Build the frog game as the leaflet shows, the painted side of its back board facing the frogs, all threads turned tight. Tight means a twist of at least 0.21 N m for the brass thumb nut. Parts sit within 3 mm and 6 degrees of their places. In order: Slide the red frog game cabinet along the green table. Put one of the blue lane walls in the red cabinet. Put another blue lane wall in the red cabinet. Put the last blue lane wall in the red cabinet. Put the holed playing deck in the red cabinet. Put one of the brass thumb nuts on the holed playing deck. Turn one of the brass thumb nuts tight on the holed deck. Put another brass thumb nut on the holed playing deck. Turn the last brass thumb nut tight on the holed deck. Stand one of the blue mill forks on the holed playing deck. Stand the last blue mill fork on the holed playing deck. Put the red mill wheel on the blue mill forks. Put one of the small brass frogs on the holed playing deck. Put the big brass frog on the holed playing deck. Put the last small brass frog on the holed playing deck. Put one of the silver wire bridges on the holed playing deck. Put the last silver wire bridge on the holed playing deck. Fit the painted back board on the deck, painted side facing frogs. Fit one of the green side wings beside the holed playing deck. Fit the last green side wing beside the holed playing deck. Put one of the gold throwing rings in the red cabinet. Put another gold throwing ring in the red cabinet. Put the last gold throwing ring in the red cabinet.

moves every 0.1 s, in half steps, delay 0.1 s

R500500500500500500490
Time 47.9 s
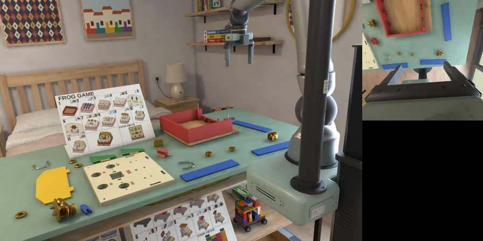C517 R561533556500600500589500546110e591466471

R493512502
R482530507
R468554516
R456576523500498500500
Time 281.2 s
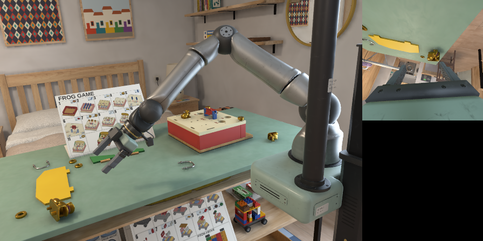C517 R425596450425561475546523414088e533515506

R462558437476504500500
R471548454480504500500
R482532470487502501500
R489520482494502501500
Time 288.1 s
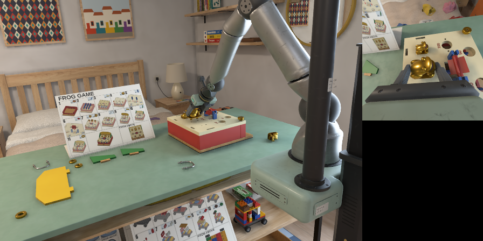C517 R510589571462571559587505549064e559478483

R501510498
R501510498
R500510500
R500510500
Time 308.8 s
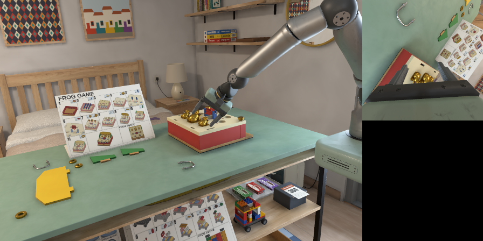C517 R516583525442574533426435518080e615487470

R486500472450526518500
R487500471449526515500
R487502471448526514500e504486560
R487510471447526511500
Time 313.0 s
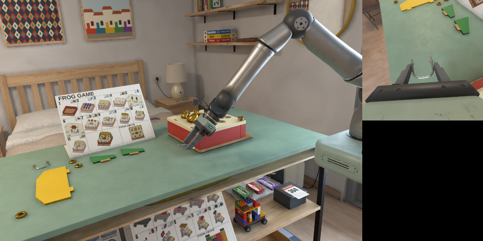C517 R501597507431571483487511599059e605492507

R537408552457536488500e561448515
R538422550457538488500
R536442546455538487500
R529464541455538487500
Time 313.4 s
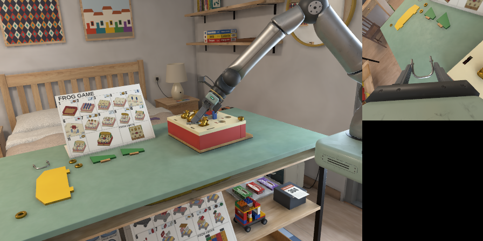C517 R509580517432570480517542589059e617482509

R524482535456540485500
R522492531456540485500
R522498531456538485500
R522500531456538485500
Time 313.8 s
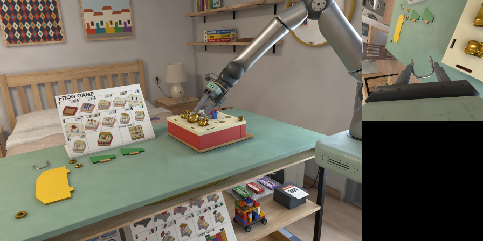C517 R514577525433570476546565561059e620481510

R523500529456538485500
R522500528456538485500
R520500530457538484500
R520500530459538482500
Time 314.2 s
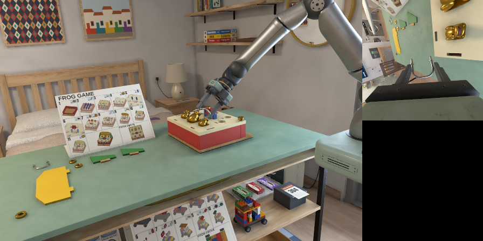C517 R519577531433569473567572520059e621480513

R522498531457538484500
R522498531457538484500e501500506
R523500529459538482500
R520500527459536482500
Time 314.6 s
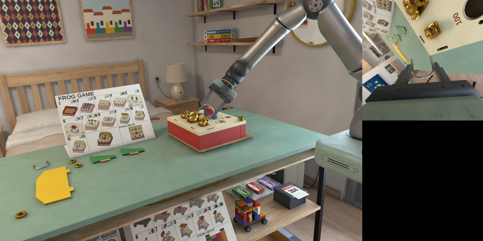C517 R524577538434569470575562476059e622480515

R522500531457536481500
R522500531457538481500
R524500532458538479500
R531500542458536479500
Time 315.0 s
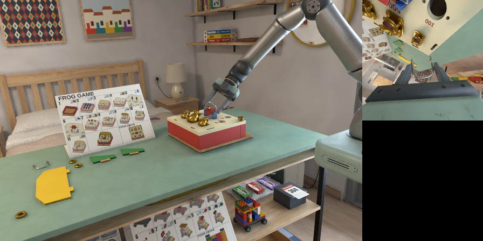C517 R530577545435568466570536438059e622481518

R540500557460536480500
R551504569461536482500
R552512571466530482500
R537534552477518488500e486522529
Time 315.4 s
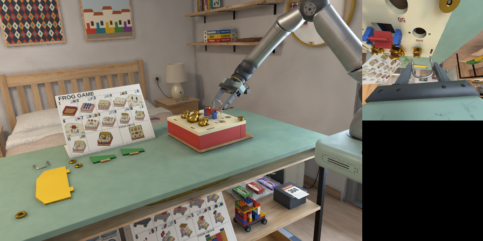C517 R540578559435567464553506415059e623483525

R517552525489508495500
R502544507
R500528503500502500500
R500516500
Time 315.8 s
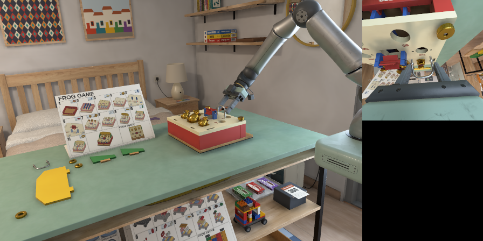C517 R542587562435566463550500413059e619487529

R500508500
hold
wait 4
R500502500
R501506498
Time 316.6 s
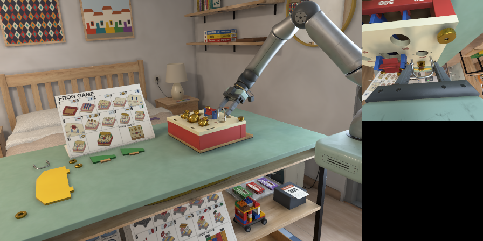C517 R542588562435566463550500413059e619488529

R501510498499498502500
R500512500
R499512502
R498510499
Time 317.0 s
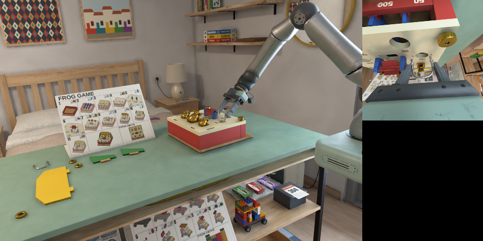C517 R542590562435566462550500414059e618489531

R500510500
R500514500
R501518498
R500498500500500500500
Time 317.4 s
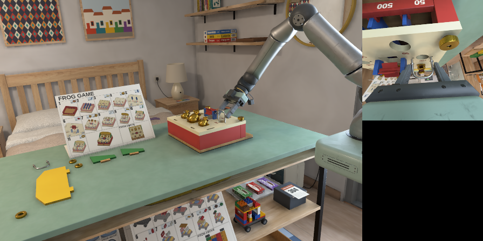C517 R542592562434565462550500413059e617490531

R500494500
hold
hold
R500500500
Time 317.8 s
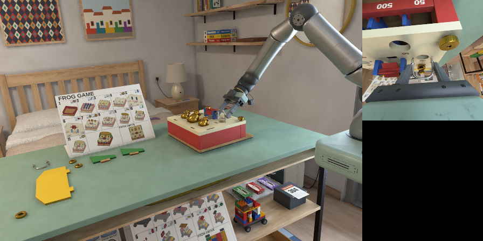C517 R542591562434565462550500413058e617490531

hold
R501500498501500498500
hold
R500500500500498500500
R499504502500496500500
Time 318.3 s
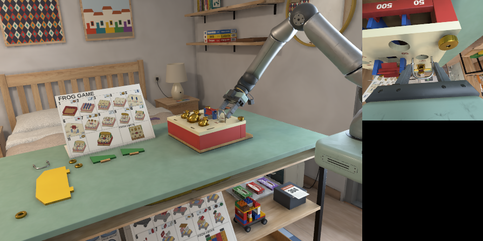C517 R542591562435566462551500414058e617490531

R499506502500496500500
R497504500500502500500
R498502499498508499500
R500502497500502500500
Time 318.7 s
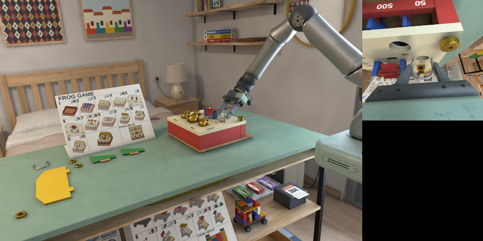C517 R542592562435566462550499413058e617490531

R504502495500494500500
R504502498500498500500
R506502502500506500500
R505500504500502500500
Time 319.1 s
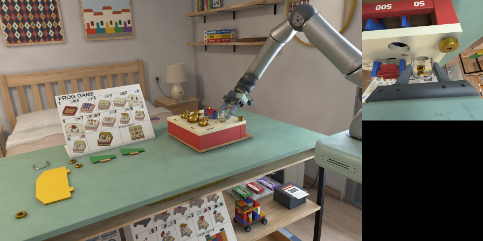C517 R542592562434565462550500413058e617490531

R504500505500494497500
R501502506500500497500
R498502503500508500500
R499500502500504500500
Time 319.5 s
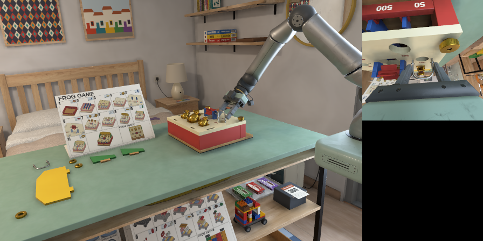C517 R542593562435565462550499413058e617490532

R500500500501498498500
hold
hold
hold
R500504500
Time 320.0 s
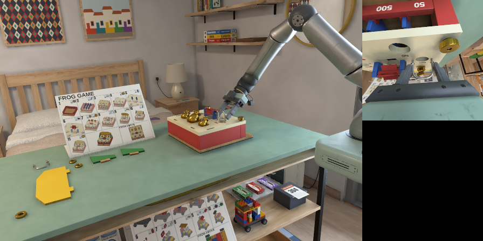C517 R542593562435566462551499414058e617490532

R500510500
R500512500
R500510500
R500508500
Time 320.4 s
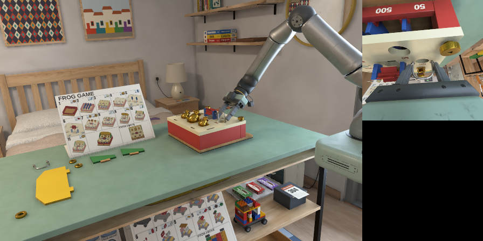C517 R542595562435566462551499414058e616491532

hold
hold
R500502500500500500510
R500502500500500500507
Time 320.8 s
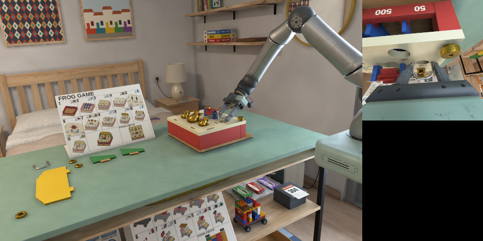C517 R542595562435566462551500414059e616492533

hold
hold
R508492503
R519480511
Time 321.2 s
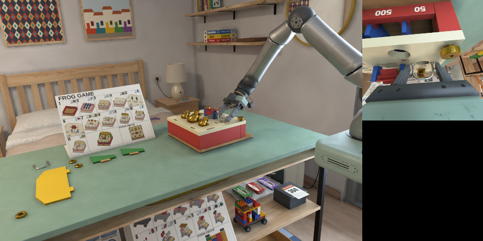C517 R542595562435566462551500414065e617491533

R527464520502500501500
R530448530506498502500
R505432534518494503515
R459426529531488505500
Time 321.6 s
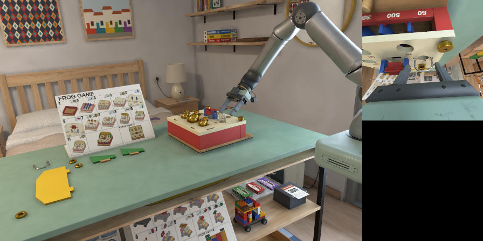C517 R548586567435567464551504414065e623486530

R430436525541482508500e492490467
R430452525547480507500
R440470521549480504500
R450486518549478504500
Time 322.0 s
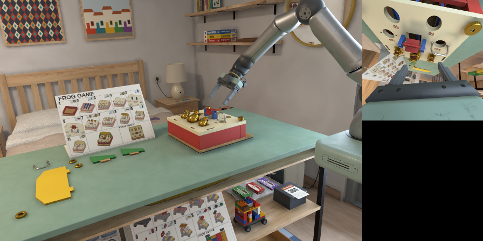C517 R534573573436573477562532428080e620485524

R455498517549478504500
R461502516546480501500
R466500512539484501500
R475500511532488501500
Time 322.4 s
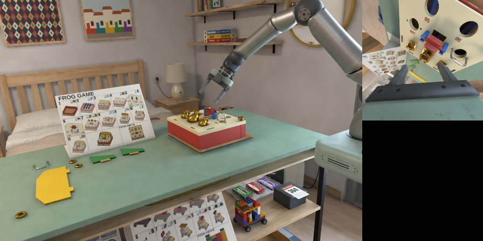C517 R525572577437578494571554455080e617486521

R481500509524490500500
R486500505516492502500
R490500503509496501500
hold
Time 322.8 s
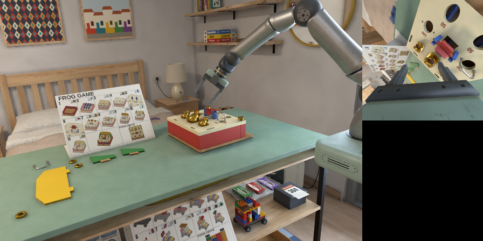C517 R521572578437577502573561470080e616486520

R500500500
hold
hold
B500502500
B500506500
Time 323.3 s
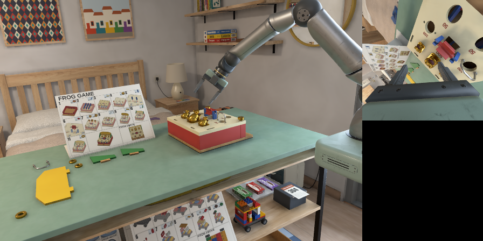C517 R521572579437577503573561470080e615486520

B500513500
B500520500
R498502499501500498500 B500527500
B500533500
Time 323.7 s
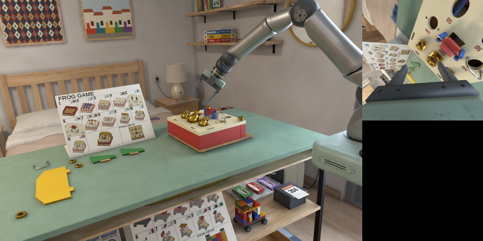C517 R515572576437577503573561470080e608486516

B500539499
B499545499
B499550500
B500554500
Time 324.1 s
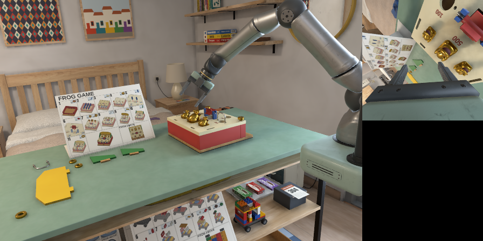C517 R499572567437578503573561470080e591486507

B500558500
B500562500
B499565499
B499568499
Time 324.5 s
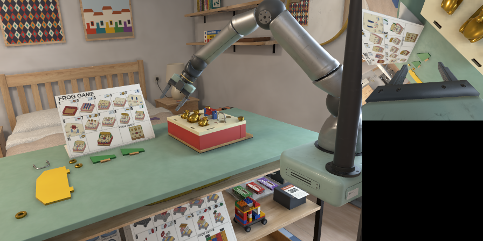C517 R475572555437578503573561470080e566486494

B500569500
B499570500
B499571499
B500571499
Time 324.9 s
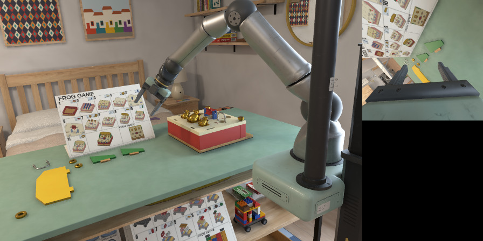C517 R448572541437578504573561470080e539486480

B499569500
B499568500
B500566500
B499563499
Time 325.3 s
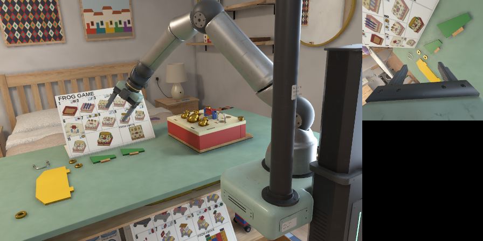C517 R420572527437578504573561470080e511486466

B499559499
B500555500
R500500503 B499551500
B499546500
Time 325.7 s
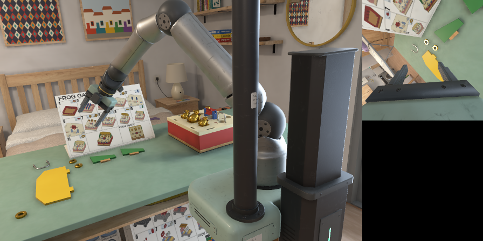C517 R397572515437578504573561470080e489486454

B500540500
B499534499
B499528499
B500521500
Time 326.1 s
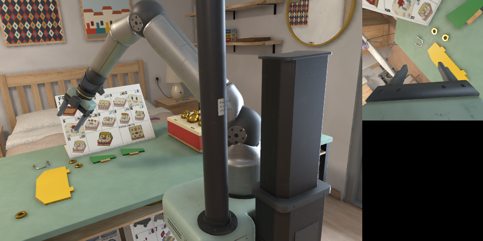C517 R383572507437578504573561470080e476486447

B500515500
B500508500
hold
hold
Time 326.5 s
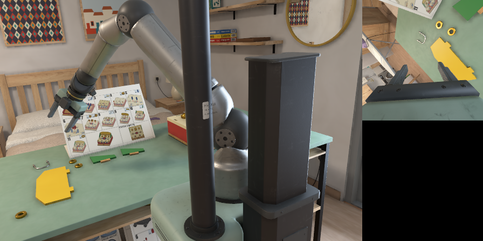C517 R377572505437578504573561470080e472486445

hold
hold
hold
R490500503510494497500
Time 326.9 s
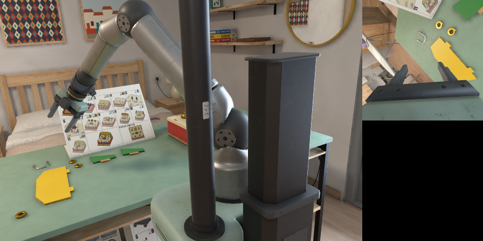C517 R378572505437578504573561470080e472486445

R481500506522488494500
R470502508531484491500
R462500512541480488500
R455504514549476487500
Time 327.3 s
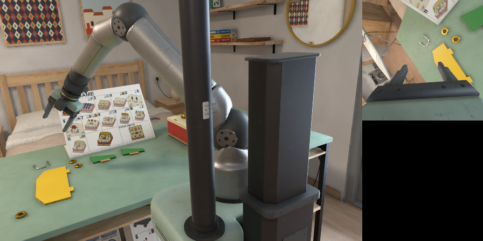C517 R371572507442580515580560493080e467489442

R452510515551472485500
R451528516549472484500
R453552517549474481500
R455582517548476478500
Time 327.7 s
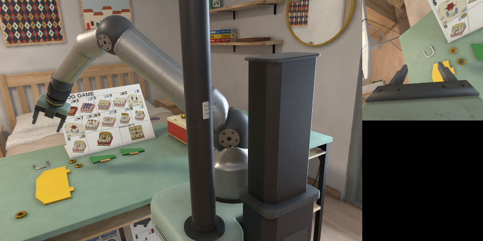C517 R361579510447578533584543531080e456499437

R457604515544478477500
R459610515539480477500
R465604514535482479500
R471586513530486482500
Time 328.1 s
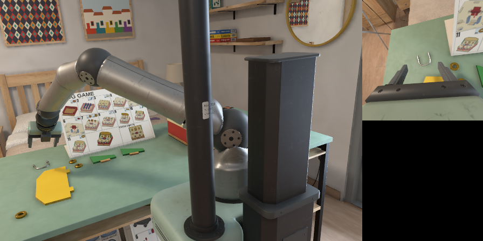C517 R352602514454575548582515555080e442520433

R477568511524490488500
R484548505516492492500
R490530503509494494500
R498514503
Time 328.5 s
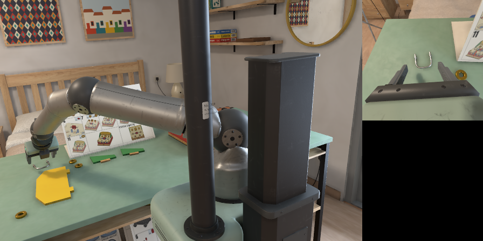C517 R348613515457571555579501561080e437533430

R499506502503500500500
hold
R500502500
hold
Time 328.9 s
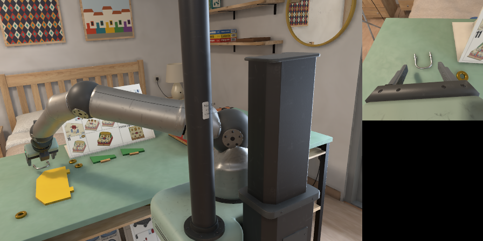C517 R348613516457571556579500561080e436535430

hold
hold
R493512510
R485524521
R483530527
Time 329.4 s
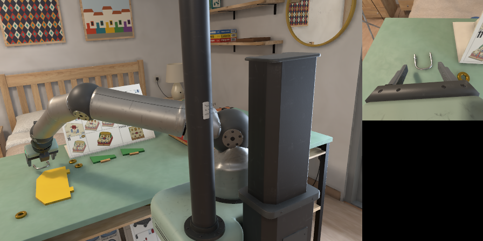C517 R346616518457571556579500561080e436539433

R482526524
R486522519
R489516515
R494508508
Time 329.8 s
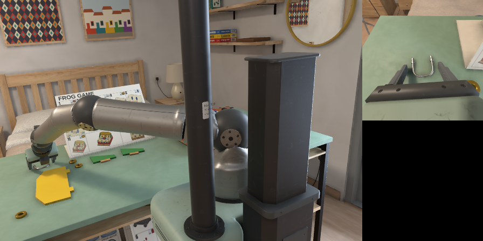C517 R343621522457571556579500561080e435547438

hold
hold
R500502500
R500502500500500500466
hold
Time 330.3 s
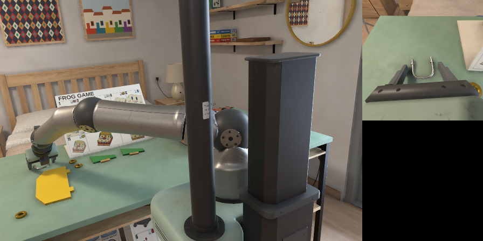C517 R343621523457571556579500561069e435548438

hold
hold
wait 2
R502480501
R505456504497502500500
